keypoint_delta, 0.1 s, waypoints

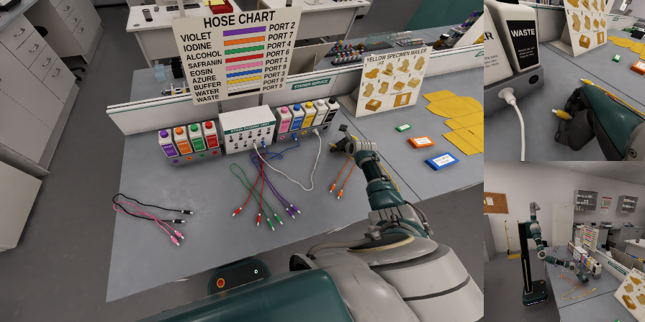R 460 688 544, -31 89 33, 75 2 66, 12, tips 17 28 106, 17 66 108, 6 43 74, -10 40 66, -21 39 60. Base. Head -15 56. Camera 1512, 0 83 56, 100 0 0

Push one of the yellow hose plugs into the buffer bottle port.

R500510499496499499503499504t498499500i500500500m500501499r500500500l500500500 B500500500 E499500
